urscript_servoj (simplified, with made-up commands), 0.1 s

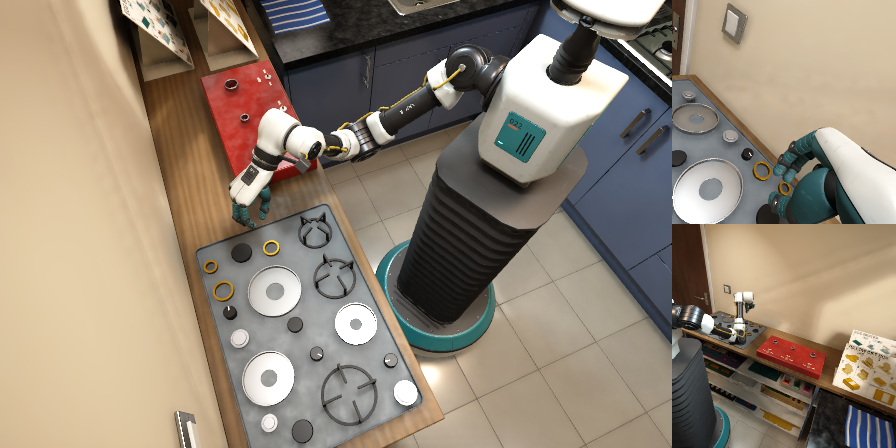R joints 34 29 105 32 -91 16, 566 -351 1147, 16 14 -98, 99 -8 15, 17, tips 15 31 124, 23 63 125, 6 63 126, -10 40 66, -21 39 59. Torso joints 442. Base. Camera 780 115 1975, -35 -34 -87, -69 73 0
servoj([0.6001, 0.5140, 1.8321, 0.5672, -1.5828, 0.2729])
rq_move(210)
set_thumb([0.015, 0.031, 0.124])
set_index([0.023, 0.063, 0.125])
set_middle([0.006, 0.063, 0.126])
set_ring([-0.010, 0.040, 0.066])
set_little([-0.021, 0.039, 0.059])
set_torso([0.442])
set_base([0.000, 0.000, 0.0000])

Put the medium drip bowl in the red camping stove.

servoj([0.6443, 0.3685, 1.6746, 0.4321, -1.4503, 0.2033])
set_little([-0.021, 0.039, 0.060])
set_base([0.000, 0.000, 0.0002])
